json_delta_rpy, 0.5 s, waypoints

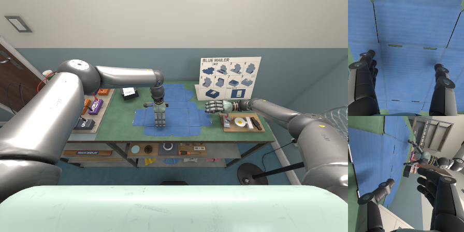R 608 -224 85, 2 98 -19, -29 19 94, 51, tips 0 -35 145, 23 33 146, 0 33 146, -23 33 146. L 591 86 33, -1 0 -100, 100 0 -1, 126, tips 0 76 145, 23 -74 147, 0 -74 147, -23 -74 147. Base. Head 0 54. Camera 130 -2 683, 58 0 -82, 0 -100 0

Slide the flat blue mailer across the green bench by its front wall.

{"right": {"position": {"x": 2.4, "y": 3.0, "z": -12.9}, "rotation": {"roll": 2.6, "pitch": -0.1, "yaw": -0.3}, "thumb": {"thumb_x": 0.0, "thumb_y": -0.3, "thumb_z": 0.2}, "index": {"index_x": 0.0, "index_y": 0.4, "index_z": 0.0}, "middle": {"middle_x": 0.0, "middle_y": 0.4, "middle_z": 0.0}, "ring": {"ring_x": 0.0, "ring_y": 0.4, "ring_z": 0.0}}, "left": {"position": {"x": 0.2, "y": -0.5, "z": -2.6}, "rotation": {"roll": 0.0, "pitch": -0.5, "yaw": 0.0}}, "base": {"forward": -0.1, "left": 0.2, "turn_left": 0.0}}
